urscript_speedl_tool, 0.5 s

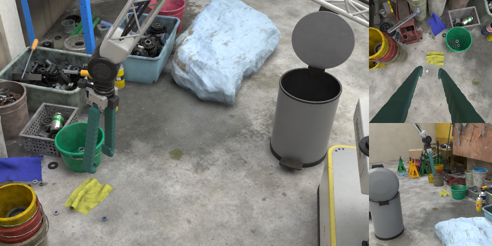R -293 1166 1253, -16 98 7, 50 2 86, 76. Camera 1460, 0 63 78, 100 0 0

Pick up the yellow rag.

speedl(in_tool([0.084, 0.064, 0.216, 0.06, 0.06, -0.47]), a=5)
rq_move(153)
